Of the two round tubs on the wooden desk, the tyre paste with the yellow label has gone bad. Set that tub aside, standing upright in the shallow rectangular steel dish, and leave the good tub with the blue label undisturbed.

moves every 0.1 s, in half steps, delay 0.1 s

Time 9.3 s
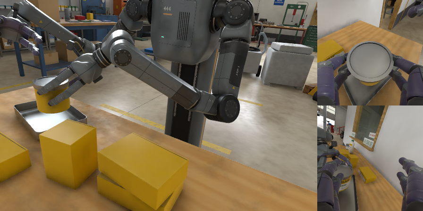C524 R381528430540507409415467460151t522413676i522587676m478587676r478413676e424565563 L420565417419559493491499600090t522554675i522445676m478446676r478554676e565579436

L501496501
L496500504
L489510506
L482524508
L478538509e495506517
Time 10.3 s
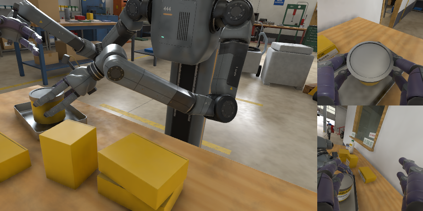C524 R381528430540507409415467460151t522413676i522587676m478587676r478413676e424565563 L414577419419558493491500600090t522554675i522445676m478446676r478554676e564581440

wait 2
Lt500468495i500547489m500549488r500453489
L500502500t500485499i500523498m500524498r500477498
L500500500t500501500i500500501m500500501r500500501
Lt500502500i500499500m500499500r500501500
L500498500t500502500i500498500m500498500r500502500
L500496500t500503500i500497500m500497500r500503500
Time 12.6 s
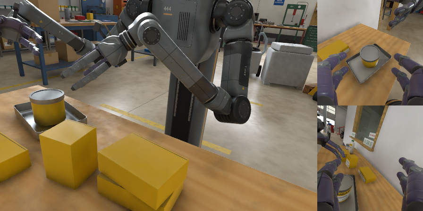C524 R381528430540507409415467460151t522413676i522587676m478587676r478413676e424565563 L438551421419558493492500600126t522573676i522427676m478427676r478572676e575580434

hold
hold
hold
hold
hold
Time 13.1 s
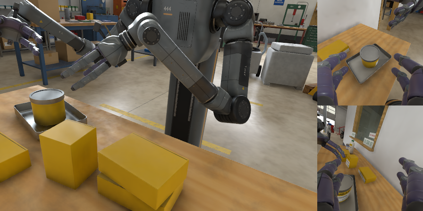C524 R381528430540507409415467460151t522413676i522587676m478587676r478413676e424565563 L438551421419558493492500600126t522573676i522427676m478427676r478572676e575580434

hold
hold
hold
hold
hold
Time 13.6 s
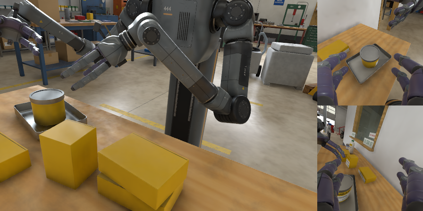C524 R381528430540507409415467460151t522413676i522587676m478587676r478413676e424565563 L438551421419558493492500600126t522573676i522427676m478427676r478572676e575580434

done
